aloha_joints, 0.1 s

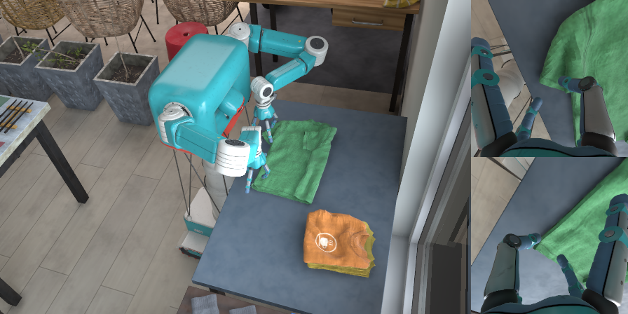R joints 100 48 -110 138 77 -58 108, 277 -158 48, 0 0 -100, 100 2 0, 40, tips 0 -27 123, 96 0 108, 0 27 123, -96 0 109. L joints 77 32 -83 139 -107 88 158, 217 86 55, 0 -1 -100, 81 59 -1, 40, tips 0 27 123, 96 0 109, 0 -27 123, -96 0 109. Torso joints 413. Base. Camera 791 -1125 1369, -35 57 -74, 91 41 -12
[1.338, 0.554, -1.446, 2.427, -1.865, 1.539, 2.765, 0.32, 0.000, 0.027, 0.123, 0.096, 0.000, 0.109, 0.000, -0.027, 0.123, -0.096, 0.000, 0.109, 1.745, 0.838, -1.918, 2.402, 1.343, -1.013, 1.891, 0.32, 0.000, -0.027, 0.123, 0.096, 0.000, 0.108, 0.000, 0.027, 0.123, -0.096, 0.000, 0.109, 0.413, 0.000, 0.000, 0.000]

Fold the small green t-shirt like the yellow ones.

[1.304, 0.539, -1.488, 2.405, -1.924, 1.528, 2.774, 0.32, 0.000, 0.027, 0.123, 0.096, 0.000, 0.108, 0.000, -0.026, 0.123, -0.096, 0.000, 0.109, 1.711, 0.817, -1.937, 2.386, 1.291, -1.006, 1.908, 0.32, 0.000, -0.027, 0.123, 0.096, 0.000, 0.108, 0.000, 0.026, 0.123, -0.096, 0.000, 0.109, 0.413, 0.000, 0.000, 0.000]
